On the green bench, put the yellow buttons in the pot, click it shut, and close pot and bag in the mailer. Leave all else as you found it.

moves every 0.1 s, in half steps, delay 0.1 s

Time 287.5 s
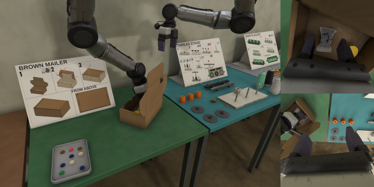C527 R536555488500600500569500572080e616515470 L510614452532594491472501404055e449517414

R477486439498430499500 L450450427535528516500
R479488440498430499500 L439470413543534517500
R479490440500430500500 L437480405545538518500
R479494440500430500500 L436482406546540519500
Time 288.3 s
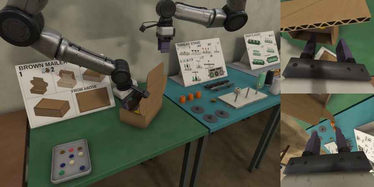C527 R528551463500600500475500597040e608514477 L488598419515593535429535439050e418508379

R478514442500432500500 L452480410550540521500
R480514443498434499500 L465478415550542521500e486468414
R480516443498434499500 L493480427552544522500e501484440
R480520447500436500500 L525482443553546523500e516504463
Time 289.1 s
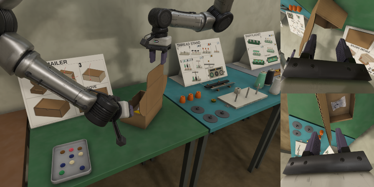C527 R521558442500600501411500546040e593516480 L489590392527555579404522518050e420506353

L606498512537532516500
L584504525526522511500
L552510529514512507500e536530530
L528512528e523518525
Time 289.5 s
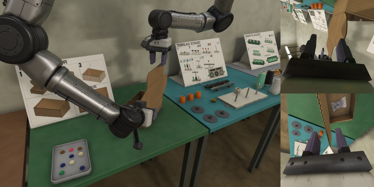C527 R521559442500600501411500545040e593516480 L511589394541536584410502543050e433516357

L511508519
hold
hold
hold
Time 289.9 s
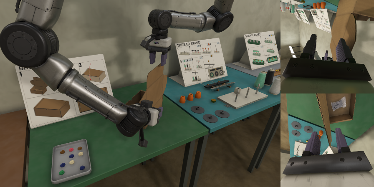C527 R521559442500600501411500545040e593516480 L515591398542534584411500545050e436519360

R500520500 L495500511
R501538498 L490498520
R501546498 L492498516
R500540500 L497500505
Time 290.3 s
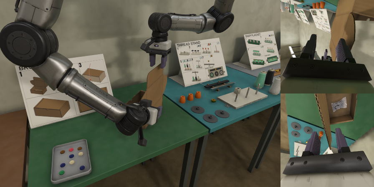C527 R521563442500600501411500545040e594516479 L514591400542534584411500545050e435518361

R500524500
hold
hold
R500500500498500499460
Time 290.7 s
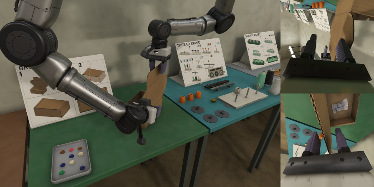C527 R521569442500600501411500545040e594517478 L513591400542534584411500545050e435518362

hold
hold
hold
hold
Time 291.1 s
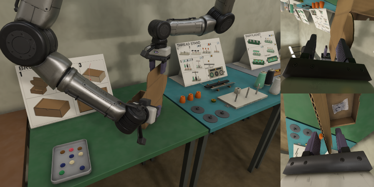C527 R521569442501600500411501545038e594517478 L513591400542534584411500545050e435518362

hold
hold
hold
hold
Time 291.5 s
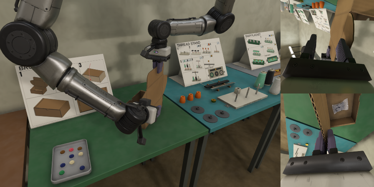C527 R521569442500600500411501545003e594517478 L513591400542535584411500545050e435518362

hold
L497500501
L491500504
L481500511
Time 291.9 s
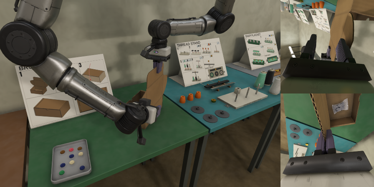C527 R521569442500600500411500545002e594517478 L513591401542535584411500545050e435518362

L472500519
L468500528
L469500538
R501500498500498500500 L474500545
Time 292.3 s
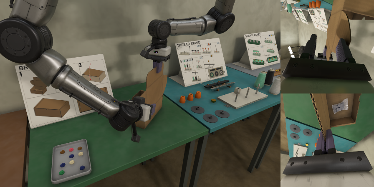C527 R521569442500600500411500546002e594517478 L507591405542535584411500545050e432516363

L483500550
L491500552
L501500550
L511500548
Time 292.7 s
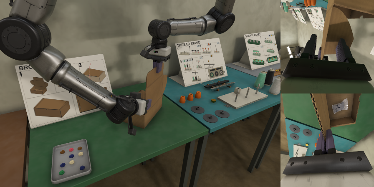C527 R521569442500600500411500546002e594517478 L505591414542535584411500545050e429516367

L525500544
L532500539e519514528
L528500528
L521498520
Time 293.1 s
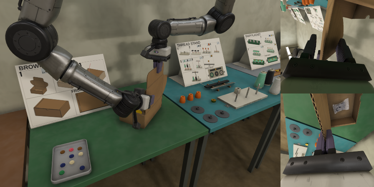C527 R521569442500600500411500546002e594517478 L509591422542534584411500545050e432518372

L513500509500502500500
hold
hold
L500500500500500500460
L500500500500500500460
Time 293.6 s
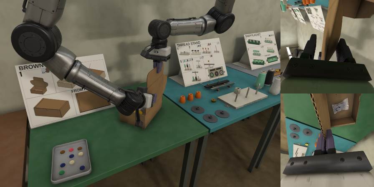C527 R521569442500600500411500545002e594517478 L511591424543534584411500545050e434519374

L500500500500500500460
hold
L501500498500500500460
L501500498500500500467
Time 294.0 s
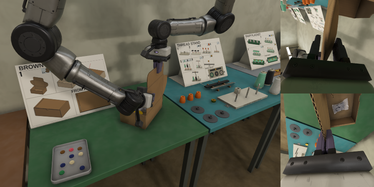C527 R521569442501600500411501545002e594517478 L511591425543534584411500545028e434519374

hold
hold
R502500501 L500500500
hold
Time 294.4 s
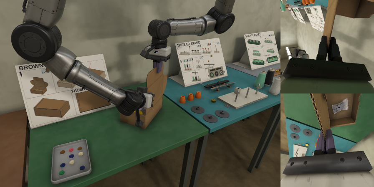C527 R521569442500600500411500546002e594517478 L511591424542534584411500545007e434519373

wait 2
R500500500500498500540
R500500500500498500540
R500500500500498500540
R500500500500500500540
R500500500500500500540
R500500500500498500540
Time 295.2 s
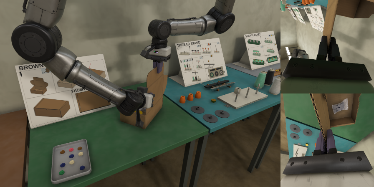C527 R521569442500600500411500546009e594517478 L511591424542534584411500545007e434519373

R500500500500498500532
hold
hold
hold
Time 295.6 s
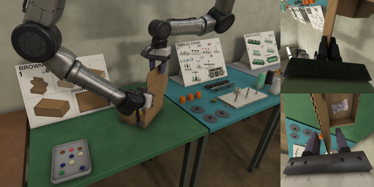C527 R521569442500600500411500545045e594517478 L511591424543534584411500545007e434519374

hold
hold
R506500510
R515500528
R527500552
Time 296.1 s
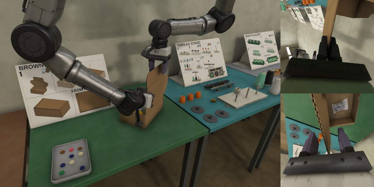C527 R522569443500600500411500545050e595517478 L511591424543534584411500545007e434519374

R536500575
R546502586499494502500
R548504585498482504500
R547508571498466508500
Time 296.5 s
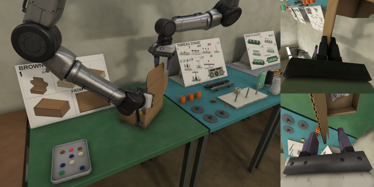C527 R530569459499600500409500542050e604510485 L511591424543534584411500545007e434519374

R538512549496446512500
R531516527495434513500
R525518517494430515500
R525518513494430515500
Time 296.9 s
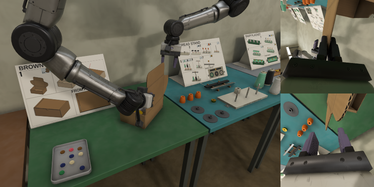C527 R537572468492600495400492504050e614500493 L511591424543534584411500545007e434519374

R525516508494430515500
R523516507494430515500
R523518507496430516500
R525520508496430516500
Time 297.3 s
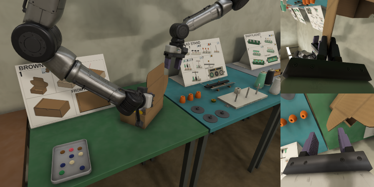C527 R542575470486598485412481456050e617493497 L511591424543534584411500545007e434519374

R525522508494430515500
R519534507495434513500
R513550505496442512500
R501560503498458508500
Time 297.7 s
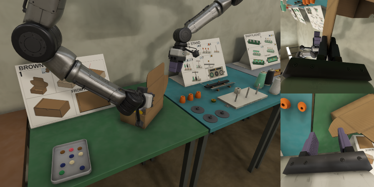C527 R547582471485596475445471421050e616488502 L511591424543534584411500545007e434519374

R483556507498480504500
R465540511
R454518515
R448502514
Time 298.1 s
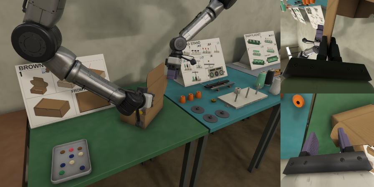C527 R542592473486595472457469415050e607492503 L511591424542534584411500545007e434519374

R443502507
R441502497
R444500487
R453500483
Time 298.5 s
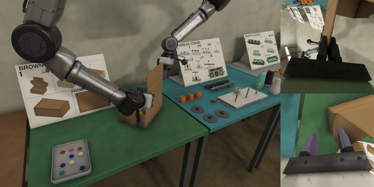C527 R531592474487595472458469415050e598494503 L511591425541534585410500544007e434519373

R464498482
R475500487 L500500500497504496500
R481502497 L496500503494504490500
R481506506 L489502508489504481500
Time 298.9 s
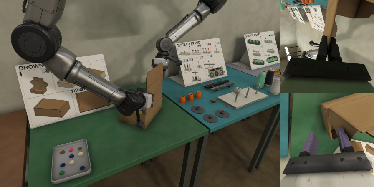C527 R525592471487595472457469415050e592497502 L511591424542534584410502544007e434519373

R478508511 L483504511487504473500
R476512512 L480504512483504467500
R476516512 L478508513482502464500
R477518510 L478510513482502464500
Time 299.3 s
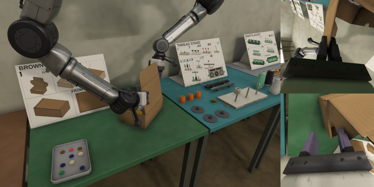C527 R520594473487595472457469415050e588498502 L507592426550533580413524544007e430517377

R479518510 L479512514482502464500
R479520510 L480512512483500467500
R479522510 L480514512483500467500
R482522509 L483516511483500467500
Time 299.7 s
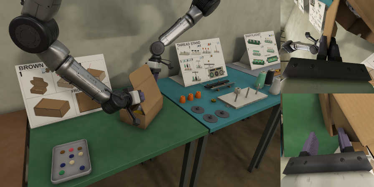C527 R516598475487595472457469415050e583500500 L503594428557530576423550539007e428515383

R485522508 L483518511483502467500
R487522504 L486516509486502470500
R489520503 L489516508488500476500
R492514503 L493512505493500483500
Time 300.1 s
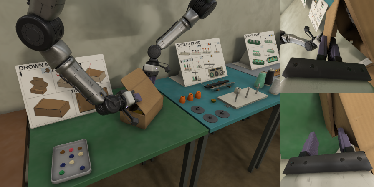C527 R513603476487595472457469415049e578502497 L499597430564524573437570532007e429515389

L498506504497500492500
hold
hold
R505492512
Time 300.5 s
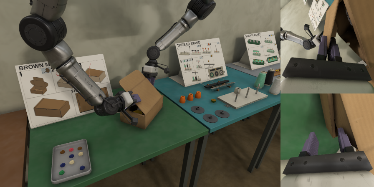C527 R512604477486595472457469415050e577503496 L498598431565523572440574530007e430515391

R509480522
R500454531505500494500 L501502503
R484432530512500486500
R463416524516498481500e461448541
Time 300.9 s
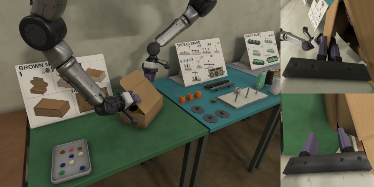C527 R512598481489596475456473414050e578500499 L499598431565523572440575530007e430515391

R452408516519498476500
R444404507520498474500
R442410495519498476500
R441434465514498482500
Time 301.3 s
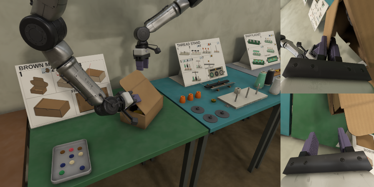C527 R502579484505599488454492411050e568490507 L499598431565523572441575530007e430515391

R440462433508498488500
R444486408
R446496403501500498500
R451510403
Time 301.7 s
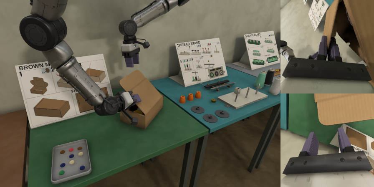C527 R490572469512599494455500411050e553488503 L498598431565523572441575530007e430515391

R453524411
R469544437
R484560469
R498570490
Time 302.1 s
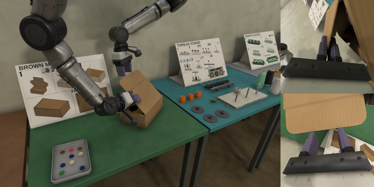C527 R482578454512599494455500411050e542494492 L499598431565523572441575530007e430515391

R505574491
R514572489e493528465
R519564489
R522550491
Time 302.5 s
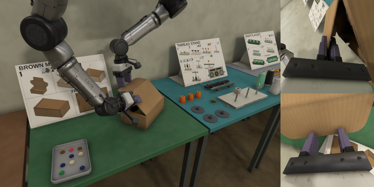C527 R482591453512599493454500411050e540500484 L499598430566524571441575530007e430515391

R530544486
R531534487
R529522488 L495500504503498499500
R522518493 L493502505500498496500
